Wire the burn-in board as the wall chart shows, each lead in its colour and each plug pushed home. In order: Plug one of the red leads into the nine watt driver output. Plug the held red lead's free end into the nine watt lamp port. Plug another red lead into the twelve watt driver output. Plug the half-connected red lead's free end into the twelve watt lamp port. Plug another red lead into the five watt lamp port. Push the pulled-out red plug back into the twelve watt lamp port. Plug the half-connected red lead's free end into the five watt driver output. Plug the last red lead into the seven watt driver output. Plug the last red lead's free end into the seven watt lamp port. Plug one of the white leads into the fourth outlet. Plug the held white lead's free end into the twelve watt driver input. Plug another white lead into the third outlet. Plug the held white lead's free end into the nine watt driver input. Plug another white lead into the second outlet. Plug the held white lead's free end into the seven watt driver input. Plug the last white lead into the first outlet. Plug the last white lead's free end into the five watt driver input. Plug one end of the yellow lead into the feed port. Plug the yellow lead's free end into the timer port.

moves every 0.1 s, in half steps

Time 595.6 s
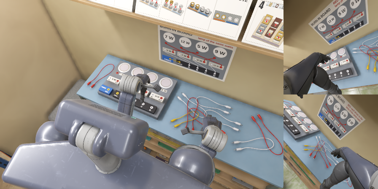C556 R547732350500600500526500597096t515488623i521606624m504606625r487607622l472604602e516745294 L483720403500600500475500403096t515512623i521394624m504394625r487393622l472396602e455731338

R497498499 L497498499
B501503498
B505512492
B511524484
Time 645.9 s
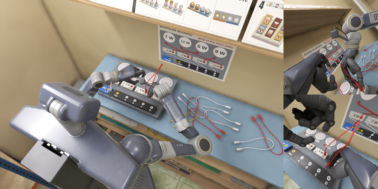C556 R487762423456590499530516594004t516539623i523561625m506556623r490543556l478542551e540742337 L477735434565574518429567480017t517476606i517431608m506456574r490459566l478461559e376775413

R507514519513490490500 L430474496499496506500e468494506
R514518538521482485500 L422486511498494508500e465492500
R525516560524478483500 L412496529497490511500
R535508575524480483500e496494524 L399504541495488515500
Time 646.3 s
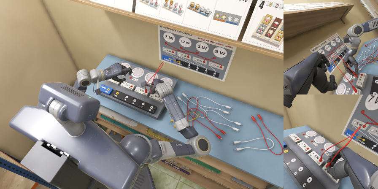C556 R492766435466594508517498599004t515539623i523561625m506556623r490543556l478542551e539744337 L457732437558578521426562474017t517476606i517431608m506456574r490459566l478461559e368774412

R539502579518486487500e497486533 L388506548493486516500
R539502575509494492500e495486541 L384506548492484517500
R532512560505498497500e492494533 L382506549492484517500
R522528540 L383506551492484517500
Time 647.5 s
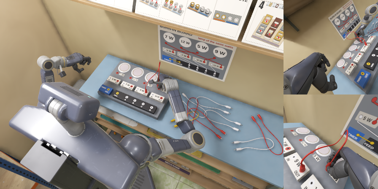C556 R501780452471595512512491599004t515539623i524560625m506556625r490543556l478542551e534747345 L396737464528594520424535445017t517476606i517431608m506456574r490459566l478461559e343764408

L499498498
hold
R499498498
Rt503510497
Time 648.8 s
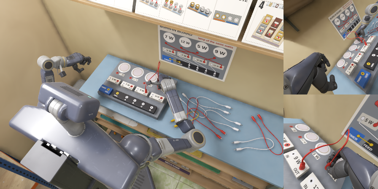C556 R501780451479597511511491599003t515539623i524560625m506555624r490543556l478542551e535746345 L396737464528594520424534445017t517476606i517431608m506456574r490459566l478461559e342764408

R501510497
R499510498501500497500
R501508497t503510497i498490497m500499500e502498499
hold
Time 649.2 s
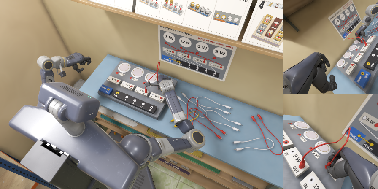C556 R502782451483598512511490599003t515539623i524560625m506555624r490543556l478542551e535746345 L396737464528594520424534445017t517476606i517431608m506456574r490459566l478461559e342764408

hold
hold
hold
hold
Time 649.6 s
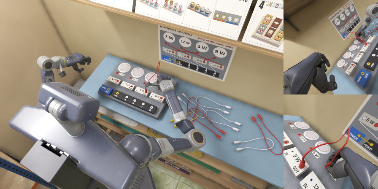C556 R502782451483598512511490599003t515539624i525560625m506555624r490543556l478542551e535746345 L396737464528594520424534445017t517476606i517431608m506456574r490459566l478461559e342764408

hold
R498506497t504512496i497489496m500498500
R498508497t505517493i497486495m499496498
R500510496
R500512496t504519492i497485494m500496498
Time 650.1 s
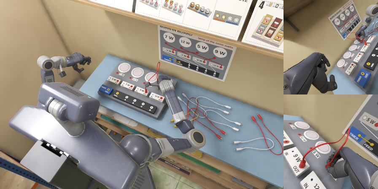C556 R502782451483598512511490599001t516541623i525560626m506552623r490543556l478542551e535746345 L396737464528594520424534445017t517476606i517431608m506456574r490459566l478461559e342764408

R501514497i496483494m500499500
R501516497t505517493i496483493
R501518497i496482493
R502520496
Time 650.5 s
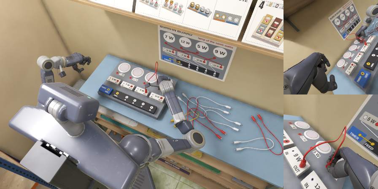C556 R501783451483598513511489599000t515542623i524561626m506551623r490543556l478542551e535747345 L396737463528594520424535445017t517476606i517431608m506456574r490459566l478461559e343764408

Ri497483494
hold
hold
R501508497i496481492m500501501
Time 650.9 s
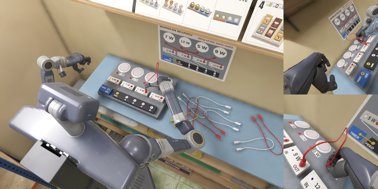C556 R502784451483598513511489599000t515542623i524561626m506551623r490543556l478542551e534747345 L396737463528594520424535445017t517476606i517431608m506456574r490459566l478461559e343764408

R501500497
R501496497
R501496497t505515494i497483494
Rt505513495i498485494m501502501
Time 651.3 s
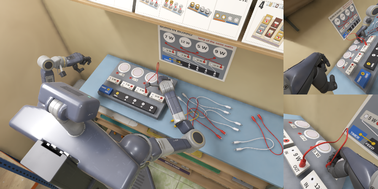C556 R502783451483598512511490599000t515542623i524562626m506552624r490543556l478542551e535747345 L396737464528594520424534445017t517476606i517431608m506456574r490459566l478461559e342764408

Rt505510497i498486495m501504502 L500498496
Ri497485495
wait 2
Rt502505498i499492497m500502500
R499500498t500500499i501500500m500500499
R502500499t500498500i500501500m500502500
R507498496t500497500i499503500m500503501
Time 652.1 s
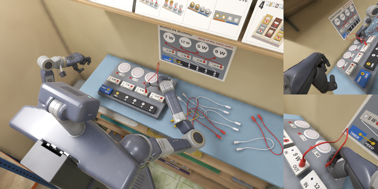C556 R502783451483598512511490599002t515540623i525563626m506552623r490543556l478542551e535747345 L396737464528594520424534445017t517476606i517431608m506456574r490459566l478461559e342764408

R525488494t500496500i499504499m500505501
R541472494t500491501i499507499m500511501r500499502l500499501
R540452492t500490501i500506499m500511501r500496503l500499504e519470493
R529436489t500491501i500501500m500509501r500498506l500499503e520464497
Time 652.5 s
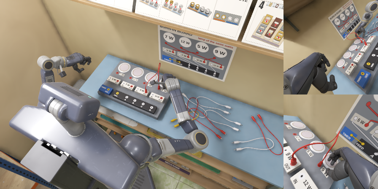C556 R510776450483598512511490599022t515531624i524571625m506564625r490540558l478540554e537743343 L396737464528594520424534445017t517476606i517431608m506456574r490459566l478461559e342764408

R511436477i500497500r500499504l501499505e517472489
R495446461r500500503l500500503e514482477
R479452440r500500502l500500503e514488466
R474454424500502500500t500499500r500500502e515492453
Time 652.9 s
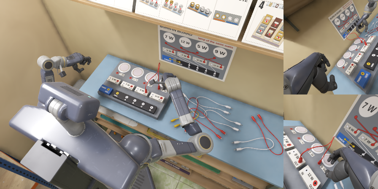C556 R508764439483598512512490599025t515527624i524567625m506567625r490540563l478540558e541739338 L396737464528594520424534445017t517476606i517431608m506456574r490459566l478461559e343764408

R487468419499508498500r500500502e513498445
R507484416497516495500r500500502l501500501e508502441
R531506417497528492500r500500502e502510431
R552524416498536489500r500500502e495516423
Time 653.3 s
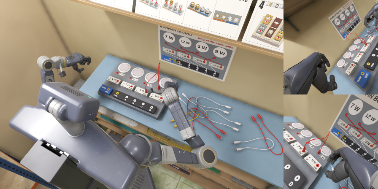C556 R512762421490599514528489596026t515526624i524567625m506567625r490540565l479540559e543739324 L396737464528594520424534445017t517476606i517431608m506456574r490459566l478461559e343764408

R561532413496540486500l500499501e490520419
R564534413496544486500e483522423
R561532420497542488500e478522431
R553528430495536489500e479518443
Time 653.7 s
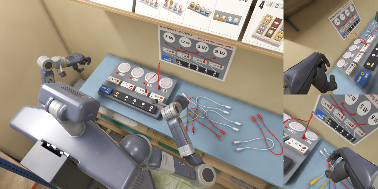C556 R526769403504599513555487583026t515526624i524567625m506567625r490540566l479539560e539745306 L396737463528594520424534445017t517476606i517431608m506456574r490459566l478461559e342764408

R537520449496524490500e483510461
R523512469499514494500
R512506485499508498500
hold
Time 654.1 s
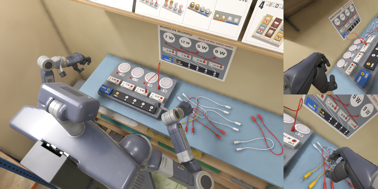C556 R531772397508599511563486577026t515526624i524567625m506567625r490540566l479539560e536747299 L396737463528594520424534445017t517476606i517431608m506456574r490459566l478461559e343764408

R499500498
hold
hold
Rt500496501i499506501m500497498
Rt500484502i498518502m499484486
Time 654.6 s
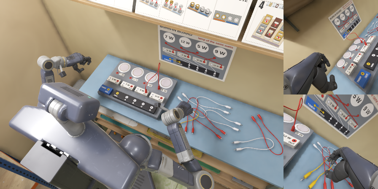C556 R531772397509599511563486577029t515524625i523571626m506565624r490540566l479539560e536747299 L396737463528594520424534445017t517476606i517431608m506456574r490459566l478461559e343764408

Rt500471501i497530501m499479469
Rt500468498i494529498m500482459
Rt500477497i494520496m501493466
Ri495509497m501498484
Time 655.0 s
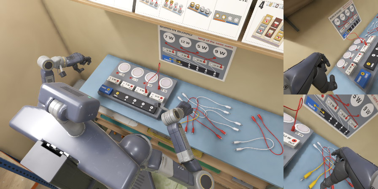C556 R531772397509599511563486577068t515490624i517604625m506544578r490540566l479539560e536747299 L396737464528594520424534445017t517476606i517431608m506456574r490459566l478461559e343764408

Rm501499494
Rm500500497
hold
Lt500502504i500496506m499500505
Lt501511514i500485515m499495523
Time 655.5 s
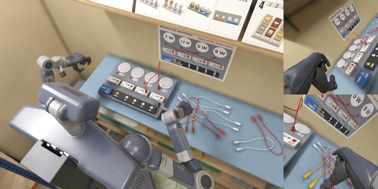C556 R531772397509599511563486577071t515488623i515606624m506544574r490540566l479539560e536747299 L396737464528594520424534445017t517476606i517430608m506456574r490459566l478461559e343764408

Lt502524517i501472516m498472544
Lt501531512i504470509m498449543
Lt499525503i505484502m499447525
Lt497513499i505494500m503464507
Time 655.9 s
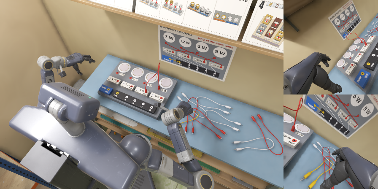C556 R531772397509599511563486577071t515488623i515606624m506544574r490540566l479539560e536747299 L396737464528594520424534445080t519504625i519398625m503419623r490459566l478461559e343764408

Lt497505499i503498500m503483500
hold
hold
B500497500
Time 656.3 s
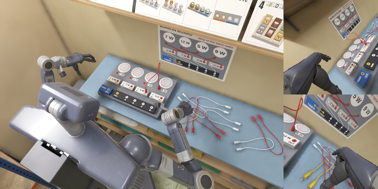C556 R531772397509599511563486577072t515488623i515606624m506544574r490540566l479539560e536747299 L396737464528594520424534445096t515512623i523395624m507394625r490459566l478461559e343764408

B499486500
B498470501
R507502493500500500500 B498457502
R511502491 B498450501
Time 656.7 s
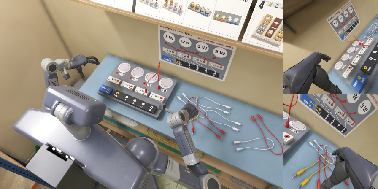C556 R539772391509599510562486577072t515488623i515606624m506544574r490540566l479539560e546746293 L405737457528594520424535445096t515512623i523395624m507394625r490459566l478461559e352764402

B497449501
B497456501
B498469501
B500485500
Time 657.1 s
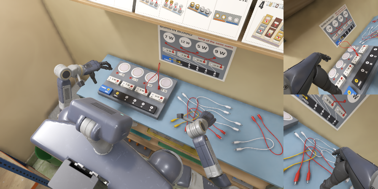C556 R558772380508599511562486577072t515488623i515606624m506544574r490540566l479539560e562746283 L423736446527594520424534445096t515512623i523395624m507394625r490459566l478461559e368764391

hold
hold
hold
hold
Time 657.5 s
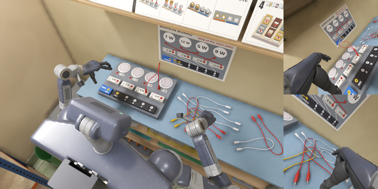C556 R556772381509599510562486577072t515488623i515606624m506544574r490540566l479539560e563746283 L422737447528594520424535445096t515512623i523395624m507394625r490459566l478461559e369764391

hold
hold
hold
hold
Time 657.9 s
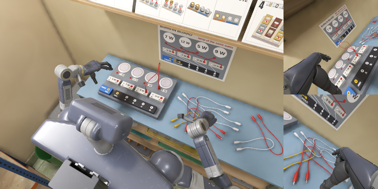C556 R557772380509599511562486577072t515488623i515606624m506544574r490540566l479539560e563746283 L423737446528594520424534445096t515512623i523395624m507394625r490459566l478461559e369764391

R513500494500504500500
R533504489498510501500t500508501i499496501
R564508482497520502500t500515501i499488502
R595512475498530504500t500515499e495496484
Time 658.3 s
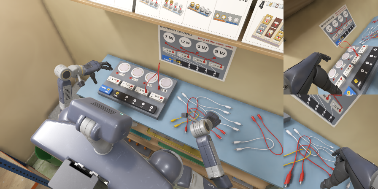C556 R565773378509599508569488572061t515496624i515600625m506544574r490540566l479539560e562746281 L422737446528594520424534445096t515512623i523395624m507394625r490459566l478461559e369764391

R616514471498538504500t500512494i500487496e499492487
R628516468498540504500t501512486i501489491e501492495
R632516466498542504500t501510485i501488484e505492501
R633516465498542504500t501510488i501489486e510490513
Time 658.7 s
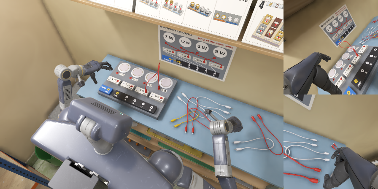C556 R593777371507600504587492548034t516513612i515582616m506544574r490540566l479539560e563745279 L423737446528594520424534445096t515512623i523395624m507394625r490459566l478461559e369764391

R633516465498542504500t501512495i501490492e514488522
R632516466499542505500t501510498i501490497e517486532
R630516467499542505500t501511500i501489500e521482541
R624516469498540504500t500506500i501490500e522480548
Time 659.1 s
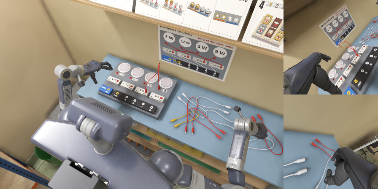C556 R623781364502600500598498518015t517526607i517569608m506544574r490540566l479539560e566741286 L423737446528594520424534445096t515512623i523395624m507394625r490459566l478461559e369764391

R601514473499532503500i501495500e518482545
R575510480500524500500t500503500i500496500e514484538
R543508490500514500500t500497499i501496499
R517504497t500498500i500498500
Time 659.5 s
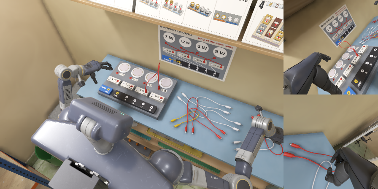C556 R640783359500600500600500499007t517531607i518563608m506543574r490540566l479539560e570738294 L423737446528594520424534445096t515512623i523395624m507394625r490459566l478461559e369764391

R502500499501502497500t500500499i500498499
Rt501506498i501495498m500500498r500500498l500500498
Rt500501499i500499499m501500500r499500500l501500500
R500500500t500501501i499502501m500500501
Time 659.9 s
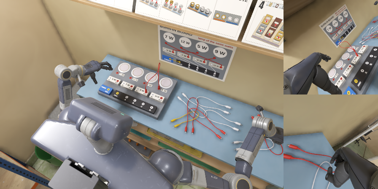C556 R641784359500600500600500498004t517532605i519559607m506543573r490540565l478539559e569738294 L423737446528594520424534445096t515512623i523395624m507394625r490459566l478461559e369764391

Rt500500501i499503501r500500501l500500501
hold
R497500499
R497512499
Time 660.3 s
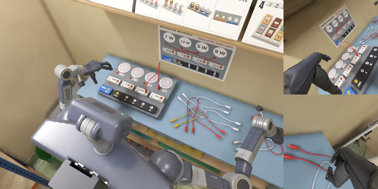C556 R641784359500600500600500498005t517532606i518562608m506543574r490540566l478539560e569738294 L423737446528594520424534445096t515512623i523395624m507394625r490459566l478461559e369764391

R497528499
R496548500
R496560500
R496550500
